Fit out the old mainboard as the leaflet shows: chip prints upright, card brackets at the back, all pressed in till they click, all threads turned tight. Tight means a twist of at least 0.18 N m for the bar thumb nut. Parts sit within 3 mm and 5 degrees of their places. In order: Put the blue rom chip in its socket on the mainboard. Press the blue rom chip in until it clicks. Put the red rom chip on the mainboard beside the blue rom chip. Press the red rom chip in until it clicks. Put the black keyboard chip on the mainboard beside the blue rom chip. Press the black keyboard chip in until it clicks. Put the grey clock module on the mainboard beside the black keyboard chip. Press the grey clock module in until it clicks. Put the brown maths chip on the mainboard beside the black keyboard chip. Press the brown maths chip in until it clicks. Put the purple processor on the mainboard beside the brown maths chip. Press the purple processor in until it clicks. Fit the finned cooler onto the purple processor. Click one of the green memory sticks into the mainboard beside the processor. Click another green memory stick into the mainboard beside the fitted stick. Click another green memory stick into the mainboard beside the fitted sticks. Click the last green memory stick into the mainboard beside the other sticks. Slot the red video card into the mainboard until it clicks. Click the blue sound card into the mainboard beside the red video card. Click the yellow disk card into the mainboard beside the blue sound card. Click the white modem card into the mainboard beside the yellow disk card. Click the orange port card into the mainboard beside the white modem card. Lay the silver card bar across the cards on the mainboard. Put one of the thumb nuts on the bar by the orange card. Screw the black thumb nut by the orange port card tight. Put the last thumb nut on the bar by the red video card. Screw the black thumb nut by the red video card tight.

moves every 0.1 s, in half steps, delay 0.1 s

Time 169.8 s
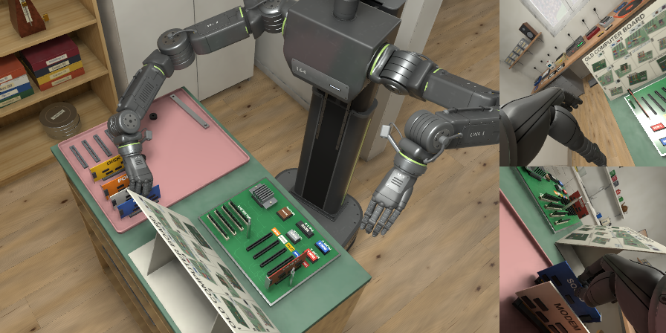C551 R437782452485592465564482426000t513535603i520543605m506543605r492534552l482534546e456733550 L576716398500600500561500579081t513510603i518411604m503410605r489410602l476412586e656692448

R501458502
R501438502r500500498l500500498e491468502
R504416502e489456509
R515388508e483442517
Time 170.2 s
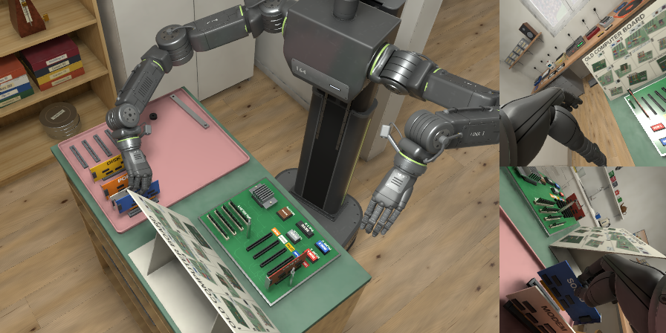C551 R437774451485592465564482426000t513535603i520543605m506543605r492534549l482533544e454729551 L576716398500600500561500579081t513510603i518411604m503410605r489410602l476412586e656692448

R536372516r500501499l500501499e481438530
R576390529e482446556
R614420541e484456567
R646458536e489468557
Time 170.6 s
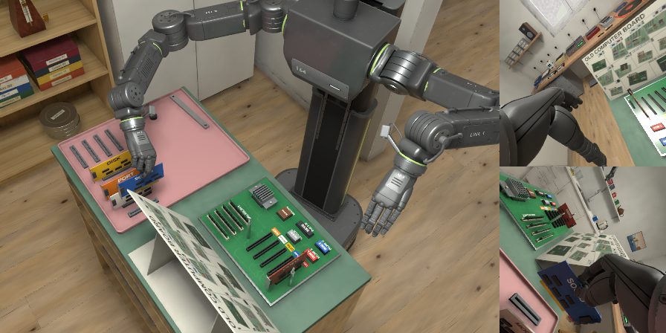C551 R446757455484592465564482425000t513535603i520543605m506543605r492534548l482534543e451720559 L576716398500600500561500579081t513510603i518411604m503410605r489410602l476412586e656692448

R663480522t507537473i494479487r500501499l500501500e494472529
R668494491
R667498463
R660498434
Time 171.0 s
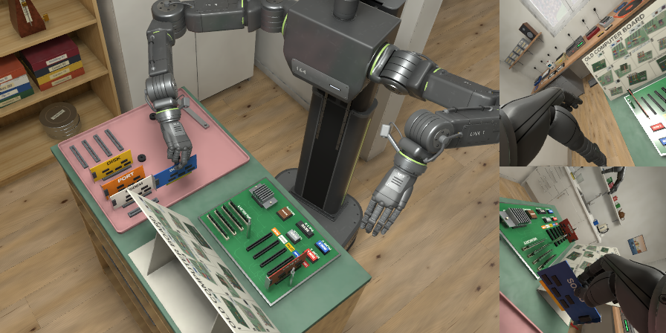C551 R470755455484592465564483425000t513535603i520543605m506543605r492535547l482535543e451716560 L576716398500600500561500580081t513510603i518411604m503410605r489410602l476412586e656692447

R654498418
R647496403
R641496397e552496359
R638496390e563492360
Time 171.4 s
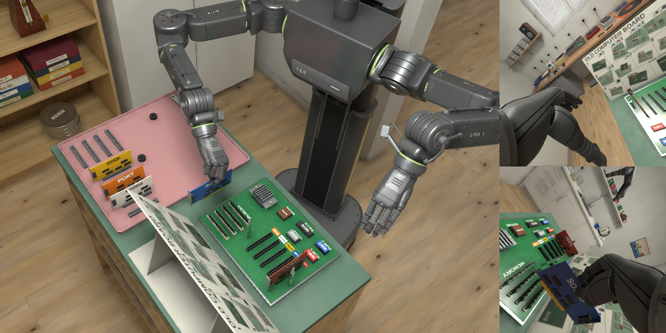C551 R493755441485593465564483425000t513535603i520543605m506543605r492535547l482535543e456715542 L576716398500600500561500580081t513510603i518411604m503410605r489410602l476412586e656692448

R636498388498500501500
R635498387
R632500387
R631506388
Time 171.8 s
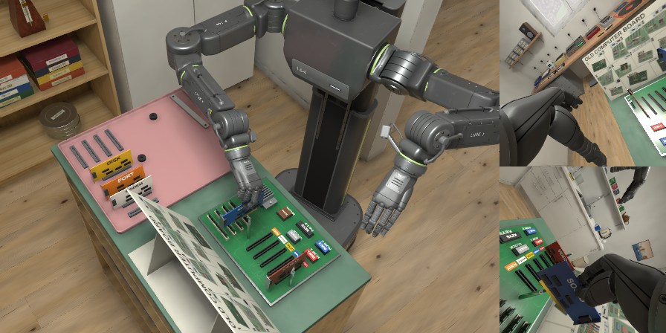C551 R514755423484593466564483425000t513535603i520543605m506543605r492535547l482535543e468714520 L576716398500600500561500580081t513510603i518411604m503410605r489410602l476412586e656692448

R625520393e625518388
R603558415e615534410
R576594438e596552437
R543612467e566570466
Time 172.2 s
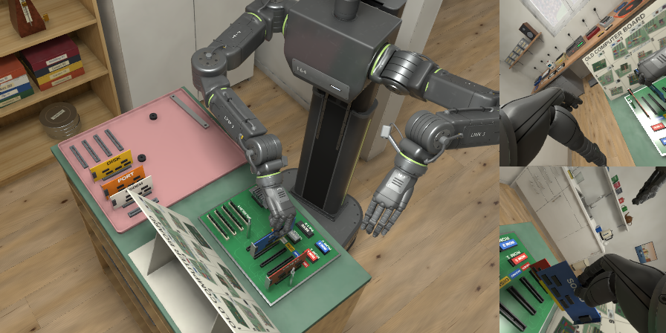C551 R532762408485593466564483425000t513535603i520543605m506543605r492535547l482535543e486719505 L577716397500600500561500580081t513510603i518411604m503410605r489410602l476412586e656692448

R519604486e543574486
R506572498e524564500
Re514540501
hold
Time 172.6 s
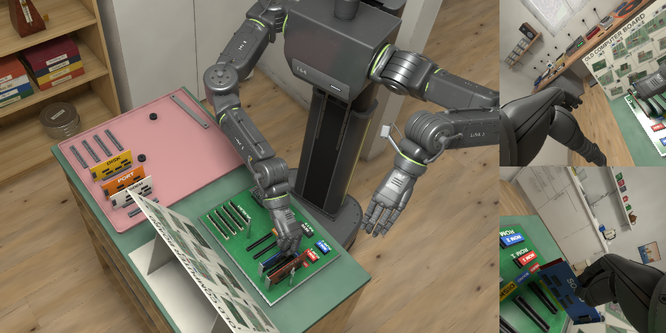C551 R534775406485593465564483425000t513535603i520543605m506543605r492535547l482535543e491728504 L576716398500600500561500579081t513510603i518411604m503410605r489410602l476412586e656692448

R500504503
hold
hold
hold
hold
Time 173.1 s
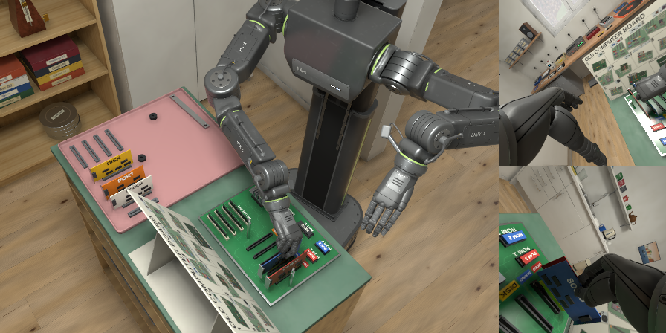C551 R534776406484592465564483425000t513535603i520543605m506543605r492535547l482535543e491729504 L576716398500600500561500579081t513510603i518411604m503410605r489410602l476412586e656692448

R498498504
R497498505
Rt507537474m497478484r499501499
hold
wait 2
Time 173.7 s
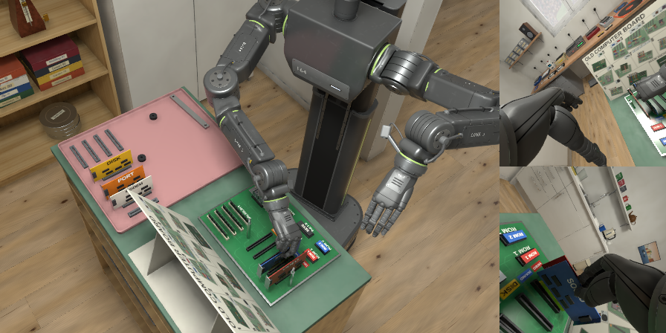C551 R534776406484592465564483425000t513535603i520543605m505543605r491536547l481535543e491729504 L576716398500600500561500579081t513510603i518411604m503410605r489410602l476412586e656692448

R500504506496498498500
R498510507490498495500
R498512507
R498512507493498495500
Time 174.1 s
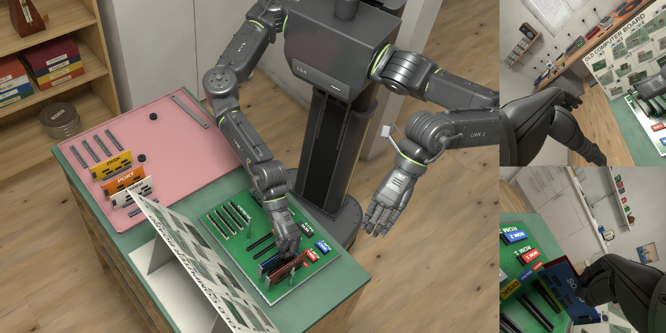C551 R534777406486591462565479426000t513535603i520543605m505543605r491536547l481535543e490731505 L576716398500600500561500579081t513510603i518411604m503410605r489410602l476412586e656692448

R500508506
R500508506
R500504503500500500500
hold
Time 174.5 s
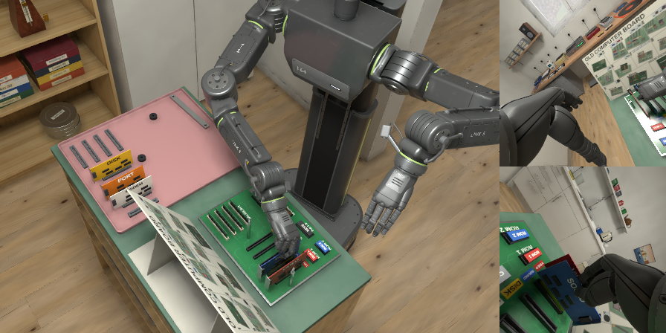C551 R534779407488591461565477427000t513535603i520543605m505543605r491536547l481535543e489732506 L576716398500600500561500579081t513510603i518411604m503410605r489410602l476412586e656692448

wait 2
R498508504
R497512503
R497516503
R497518503
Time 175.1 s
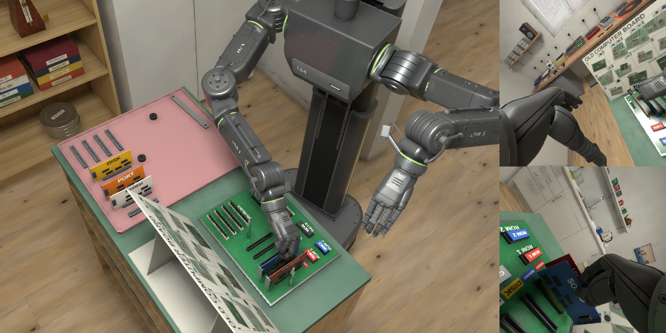C551 R534779407488591461565477427000t512535603i520543605m505543605r491536547l481535543e490732506 L576716398500600500561500579081t513510603i518411604m503410605r489410602l476412586e656692447

R496520501
R494522500
R494524500
R493526498
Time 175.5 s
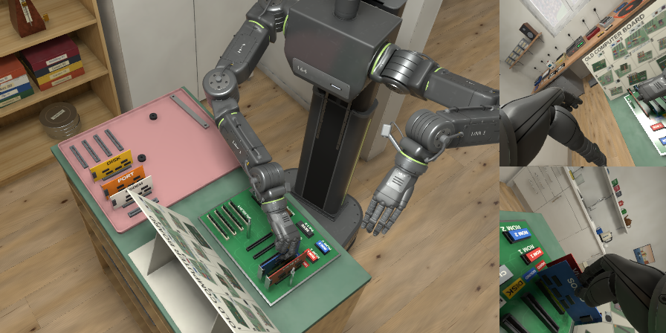C551 R534780407488591460565477427000t512535603i520543605m505543605r491536547l481535543e490733506 L577716398500600500561500580081t513510603i518411604m503410605r489410602l476412586e656692447

Rt507538472m498479485
hold
hold
hold
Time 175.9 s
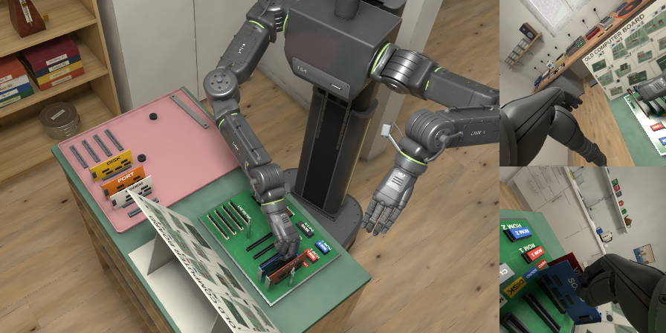C551 R534780407488591460565477427000t512536603i520543605m505543605r491536547l481535543e491733506 L577716398500600500561500579081t513510603i518411604m503410605r489410602l476412586e656692447

R497508503
R500498503t505530482i495484492m499483490
R498496504t502511496i498494498m500494497
Rt500499500i500501500m500501500
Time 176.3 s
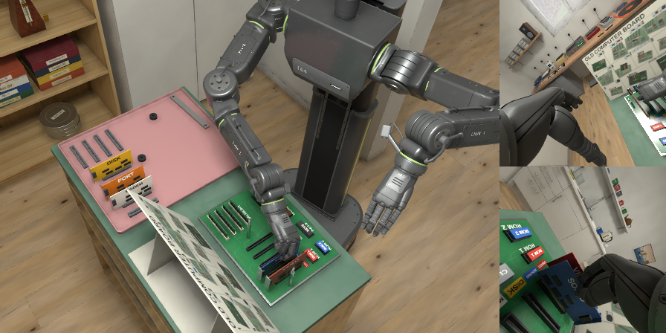C551 R534780407488591461565478427000t513535603i521544605m505544605r491536547l481535543e490733506 L576716397500600500561500579081t513510603i518411604m503410605r489410602l476412586e656692447

hold
Rt499499499i500501499m500501499
Rt500498499i500502499m500501499
Rm500502500
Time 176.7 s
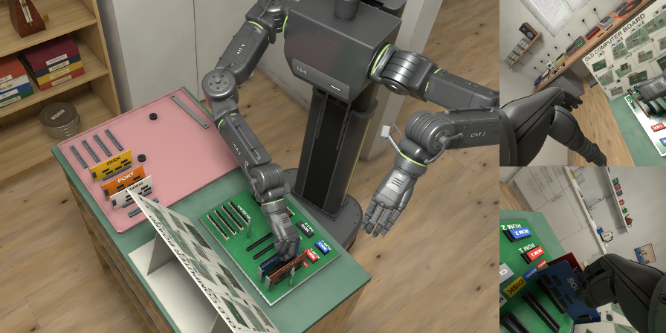C551 R534780407487591461565478427001t512533603i520546605m505546605r491536547l481535543e490733506 L576716398500600500561500579081t513510603i518411604m503410605r489410602l476412586e656692447

Rm499501500
hold
R501486504t500501501
R500472506t500497501i500504501m500504500r500500501l500500501
R491450511t500496501r501497503l501498504
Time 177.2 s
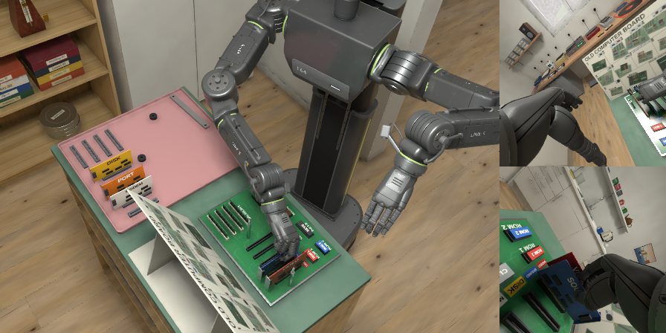C551 R534779407487591461565478427003t512532603i520547604m504548605r491536547l481535543e489732506 L576716398500600500561500579081t513510603i518411604m503410605r489410602l476412586e656692448

R475434520t500496501m501504500r500499504l500499503
R439436543t500497501i500502500r500499503l501498504e436462533
R405452565r500501504l500499503e411468559
R376474583l501499502e397476583
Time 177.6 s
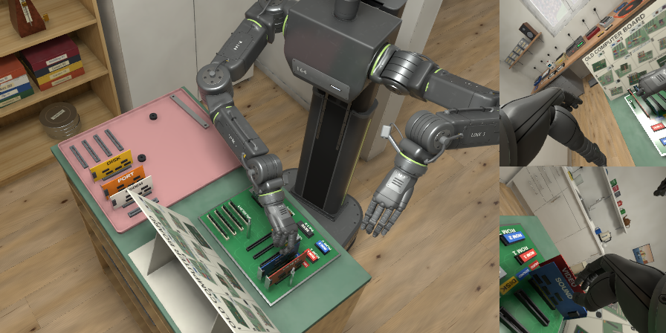C551 R529771410487591461565478427012t512527604i520552605m505552605r491534551l482533547e481727511 L576716398500600500561500579081t513510603i518411604m503410605r489410602l476412586e656692448

R361490593503500500500l500500501
R355502598r500500502l500500501
R353506600l500500501
R355508598
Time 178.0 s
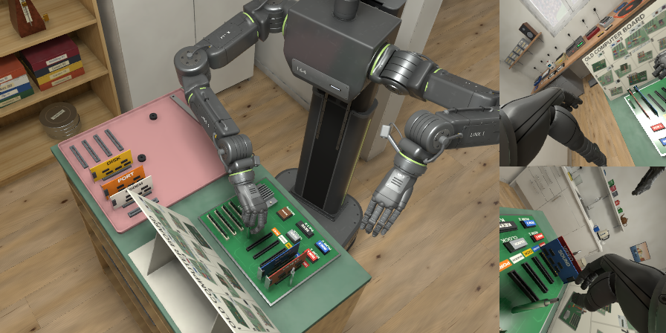C551 R507769423487591461565478427013t512526604i520552605m505552605r492535554l482533549e465726526 L576716398500600500561500579081t513510603i518411604m503410605r489410602l476412586e656692448

R355508598503500500500r500499501
R353508600e447496613
R353508600
R353508600503500500500
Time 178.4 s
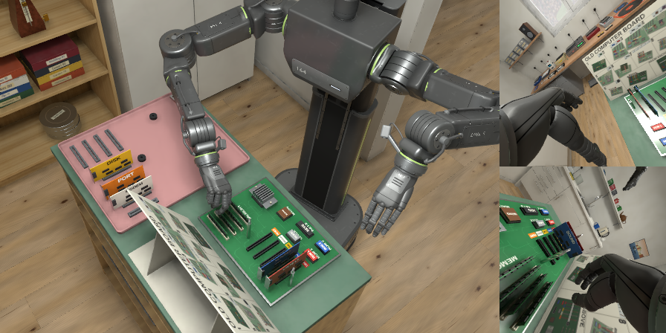C551 R485770438487591462565479427013t512526604i520552605m505552605r492534556l482533550e456725544 L576716398500600500561500579081t513510603i518411604m503410605r489410602l476412586e656692448

R353508600
R352508598
R352508598503500503500e489508584
R352508598e494508575
